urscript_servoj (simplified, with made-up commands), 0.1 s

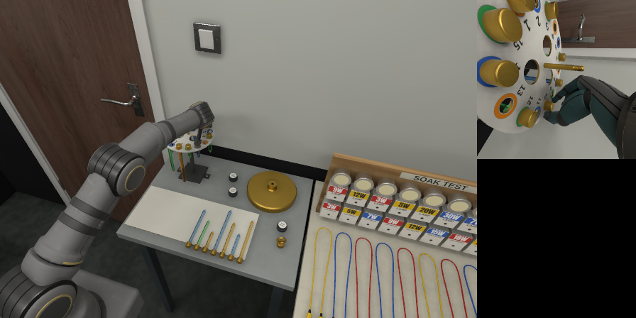R joints 15 55 8 53 44 35 -123, 737 -49 213, 62 -25 -75, 39 92 1, 11, tips 13 22 104, 13 56 105, 5 36 61. Torso joints 579. Base. Camera -36 -402 847, 69 21 -69, 30 -95 1
servoj([0.2648, 0.9600, 0.1473, 0.9261, 0.7750, 0.6151, -2.1470])
rq_move(220)
set_thumb([0.013, 0.022, 0.104])
set_index([0.013, 0.056, 0.105])
set_middle([0.005, 0.036, 0.061])
set_torso([0.579])
set_base([0.000, 0.000, 0.0000])

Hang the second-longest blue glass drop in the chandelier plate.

servoj([0.2450, 0.8985, 0.1212, 0.9671, 0.7715, 0.5813, -2.0686])
rq_move(221)
set_thumb([0.013, 0.022, 0.105])
set_middle([0.005, 0.036, 0.062])
set_base([0.000, 0.000, 0.0002])
